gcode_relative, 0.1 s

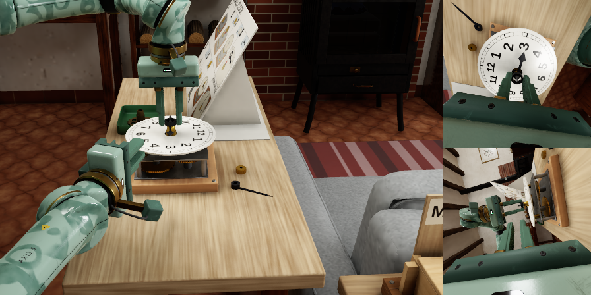R 446 -1 909, 33 94 1, -1 1 -100, 14. L 500 152 899, 0 0 -100, -100 -1 0, 23. Base. Camera 534 -768 1304, 7 89 -46, 100 -7 1

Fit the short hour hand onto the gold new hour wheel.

T2 G91 G1 X0.0 Y0.9 Z-2.6 A0.0 B0.0 C0.0 S0.2
